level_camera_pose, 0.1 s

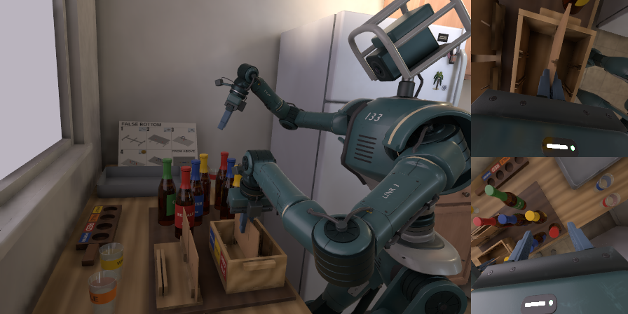R -39 144 1121, -39 92 2, 8 2 100, 69. L 49 368 743, -8 95 30, 96 -1 27, 2. Base. Camera 1291, 1 23 97, 100 -6 0
R490536530461592502508502600069 L512592436492595530596499527002 B500500500

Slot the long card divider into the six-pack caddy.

L512597436492595530596499527000
